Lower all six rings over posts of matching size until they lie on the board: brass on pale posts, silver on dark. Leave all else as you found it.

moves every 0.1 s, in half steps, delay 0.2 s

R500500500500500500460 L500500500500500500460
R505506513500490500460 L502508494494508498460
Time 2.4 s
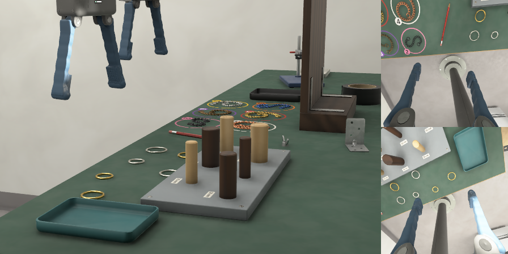C513 R459546510500600500447500415124e386447487 L473542615500600500447500415124e448491693

R513516534500472500460 L504520481485520497460
R524532568501446498500 L506538463471538492460
R537548601499418497500 L510554446458554490460
R545562628501396496460 L511568432448568488466
R552570646501380496473 L515578423439578487500e458700500
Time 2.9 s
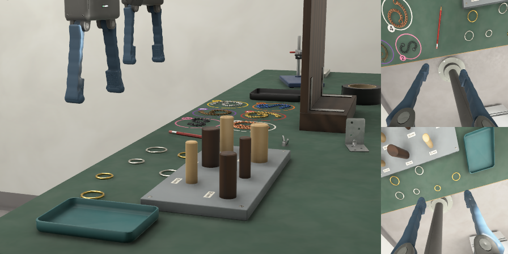C513 R461549516500600500462500408092e390448487 L473545611501600491437494422084e448496694

R555574655501374496500 L514582417434586483500e441706483
R556576661503370495500 L513586414429588483500
R557578664505368496500 L512586416430586481500
R556576661505370496500 L511584418432582482500
R553574651505378496500 L507578420439574482500
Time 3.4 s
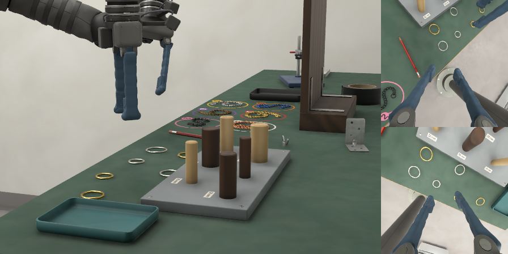C513 R472562544502600500540499408058e413454496 L475560596493588453406478473050e440531693

R546566637505390496500 L502570426447562485500
R537560608505414496500 L497558434461546490500
R527554577505438496500 L493544444474528492500
R517542546504462498500 L492528458486516495500
hold
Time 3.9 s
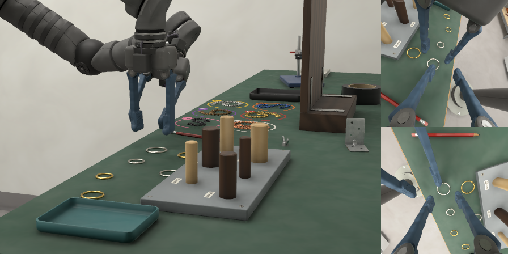C513 R481576570501600503592500460058e435465512 L476574582472568432404485524050e431549679

L498508489
hold
hold
L500500500
R500500500
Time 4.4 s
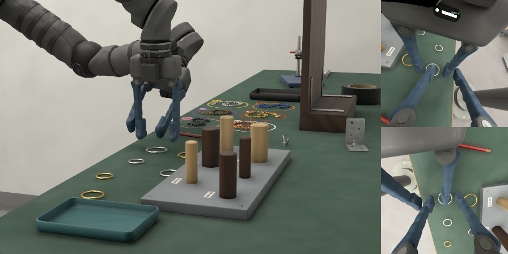C513 R483580574501600505596500471058e439470516 L475577577470565430405488529050e430550674

R500506500 L500506500
R500512500e504500508 L499514497
R500520500e508498513 L499524494
R500524500e509496518 L499530494
R500524500e507496517 L499530497
R500520500e507498515 L500524500
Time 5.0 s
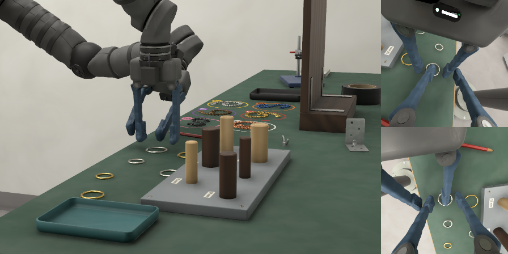C513 R483582574501600505596500471058e439470516 L475579577470565430405488529050e430550673

L501516503
R500506500 L501510506
L501510506
hold
hold
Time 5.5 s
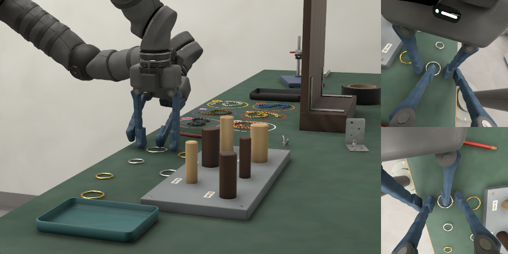C513 R483585574501600505596500471058e440470519 L475582577470565430405488529050e429551673

hold
hold
hold
hold
L501510506
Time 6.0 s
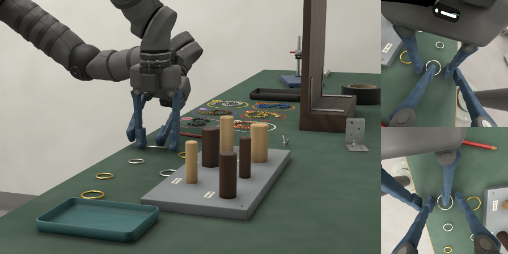C513 R483585574501600505596500471058e441470519 L475582577471565430405489529050e429552673

hold
hold
hold
hold
hold
hold
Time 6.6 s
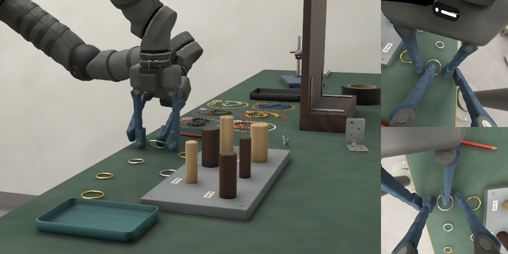C513 R483585574501600505596500471058e441470519 L475582577471565430405489529050e429552673

R500498500
R500496500
hold
R501496498
hold
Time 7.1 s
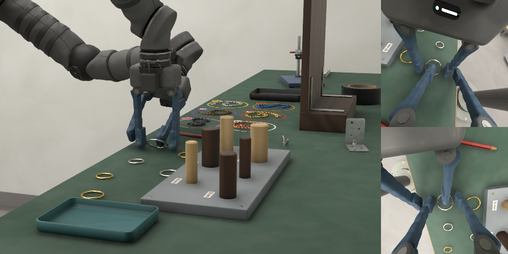C513 R483585574501600505596500471058e440469519 L475582577471565430405489529050e429552673

hold
hold
R500500500500500500478
hold
hold
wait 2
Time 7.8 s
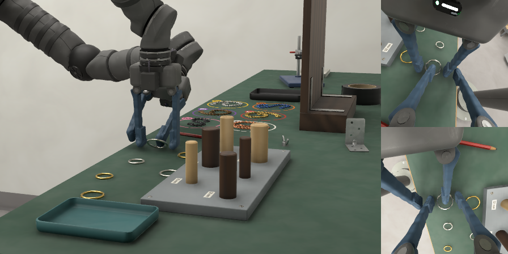C513 R483584574501600505596500471058e440469519 L475582577471565430405489529050e429552673

hold
L501508503
L503498509
R500498500 L505486521
R501482496501502498500 L513470545
R505462486504504498500 L517456560500498500500
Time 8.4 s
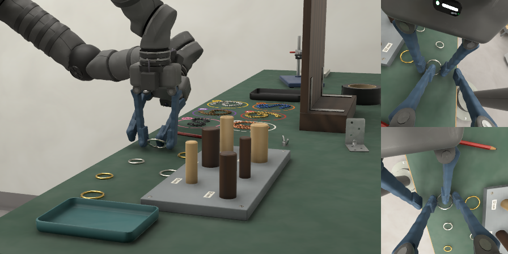C513 R483584574501600505596500471044e440469519 L476582578471565430405488529050e429552673

R520440460511512491500 L508452545500492500500
R537428433522522486500 L492456509500484500500
R556428405534534480500 L468466448499476502500e477530498
R570432385542542475500e393516370 L447478400499468502500e463544469
R581436376547548471500e390518382 L433486366499462502500e456550445
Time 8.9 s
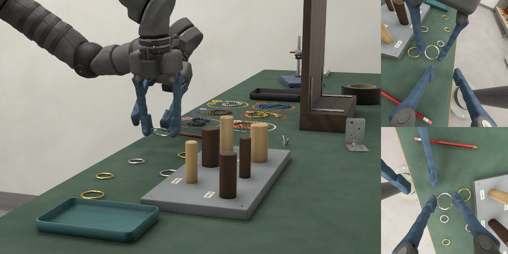C513 R486575568507599511593497464044e435466512 L477574585474565429404488524050e430551681

R583438373546550469500e390526395 L427488352500458500500e452546433
R583438373546548469500e395544405 L425490348500458500500e451540423
R581444376543548469500 L427490352498458499500e450534414
R573460388541542472500 L434490364498462499500e453526414
R562482404534536475500e446550458 L441490381498466499500e458518420
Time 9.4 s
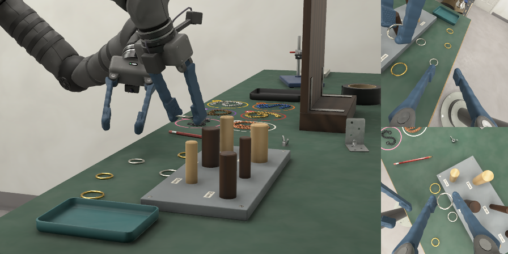C513 R501563544532588534577497436044e414470489 L464572559493566425401488499050e422559671

R541510434524526483500 L453492406498474499500e477504442
R525528461 L464494429498480499500e493494464
R511528484 L478496458e503492485
R505518493 Le505494493
hold
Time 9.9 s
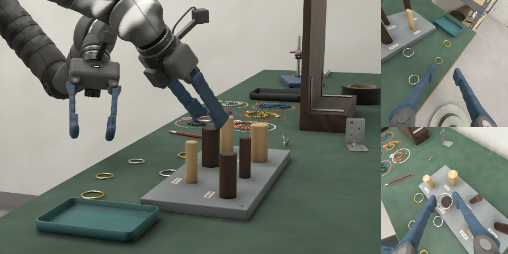C513 R511562529550576542563501422044e404480480 L454570539508565425403488479050e416561658

hold
hold
hold
R501504503
R501508503
R502514501
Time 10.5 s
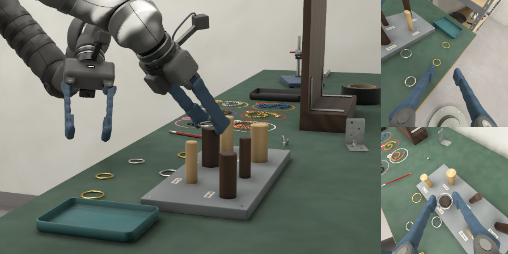C513 R511563529551575541562501422044e404481480 L453570537509565425403488478050e416561657

R502520501e509500504
R500530500499500502500e518494510
R500538500495500504500
R500548500489500512500
R500554500482500522500
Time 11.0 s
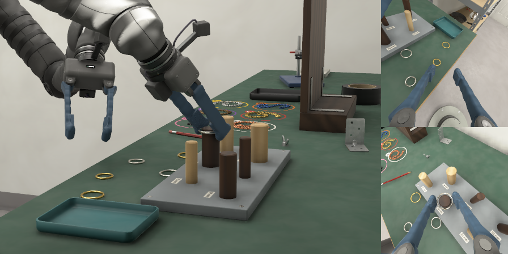C513 R511567529551576541562501422044e406481481 L453570537509565425403488478050e416561657

R500554500476500527500
R500550500475500529500
R499542497478502524500
R499532497484502520500
R500518500489500512500
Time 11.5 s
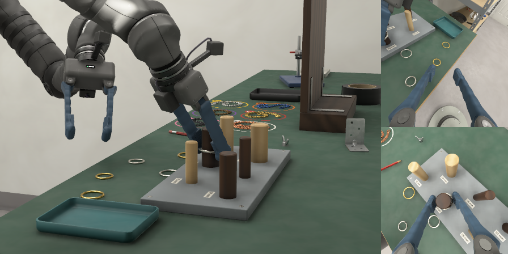C513 R511577529539587532563501422044e416476489 L453570537509565425403488478050e416561657

R500508500
hold
hold
hold
R500500500500500500511 L500500500500498500500
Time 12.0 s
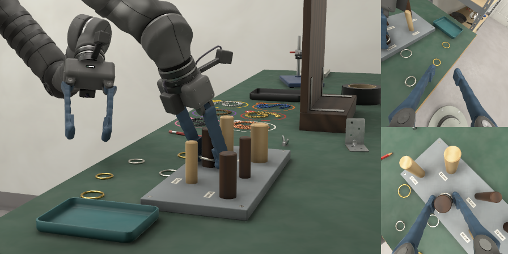C513 R511580529533591526562500422044e422474494 L453570537509565425403488478050e416561657

hold
hold
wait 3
R500476500
R498450499
R491408499499496502500
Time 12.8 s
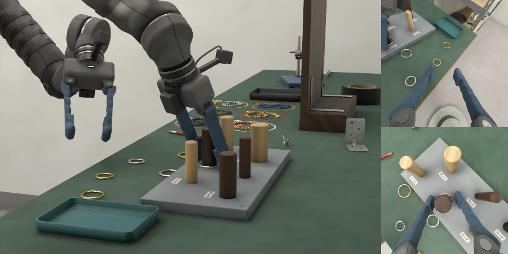C513 R511580529533591526562500422055e422474494 L453570537510565425403488477050e416561657

R475388495496490502500
R433414485487470508500
R392462474479452512500 Le507496505
R401498475480456511500 L501500498e526480518
R435508484487470508500 Le549462534
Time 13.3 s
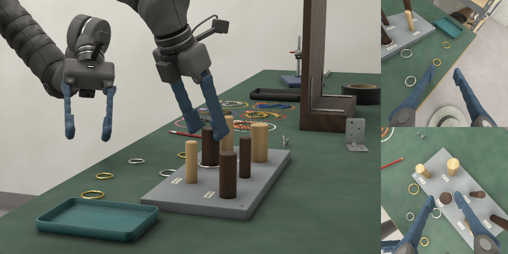C513 R508565528531591526566499425055e416467492 L453570537510565425403488477050e416561657

R472506495 Le567444544
Le575432547
Le573424546
Le570416539
Le565412533
